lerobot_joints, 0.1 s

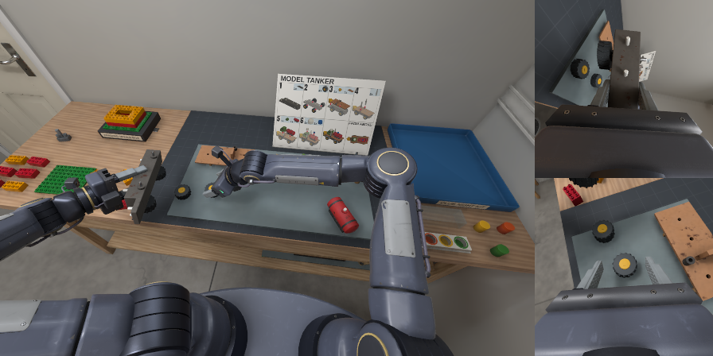R joints -2 79 58 88 90 -35 16, 470 243 890, 19 68 -71, 96 -26 0, 77. L joints 112 36 67 110 41 51 143, 399 410 990, 78 -57 -26, 20 -15 97, 46. Torso joints 496. Base. Camera 47 12 1502, 61 8 -79, 12 -99 0
{"right_j1.pos": -1.6, "right_j2.pos": 79.1, "right_j3.pos": 57.8, "right_j4.pos": 88.2, "right_j5.pos": 89.9, "right_j6.pos": -34.8, "right_j7.pos": 15.7, "right_grip.pos": 70, "left_j1.pos": 112.3, "left_j2.pos": 36.4, "left_j3.pos": 67.1, "left_j4.pos": 110.5, "left_j5.pos": 40.5, "left_j6.pos": 50.7, "left_j7.pos": 143.1, "left_grip.pos": 42, "t1.pos": 495.7, "forward.pos": 0.0, "left.pos": 0.0, "turn_left.pos": 0.0}

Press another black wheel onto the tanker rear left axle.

{"right_j1.pos": -1.7, "right_j2.pos": 79.5, "right_j3.pos": 57.5, "right_j4.pos": 87.8, "right_j5.pos": 89.6, "right_j6.pos": -34.5, "right_j7.pos": 15.6, "right_grip.pos": 70, "left_j1.pos": 112.4, "left_j2.pos": 36.5, "left_j3.pos": 67.2, "left_j4.pos": 110.5, "left_j5.pos": 40.6, "left_j6.pos": 50.9, "left_j7.pos": 143.2, "left_grip.pos": 33, "t1.pos": 495.8, "forward.pos": -0.1, "left.pos": -0.2, "turn_left.pos": 0.0}
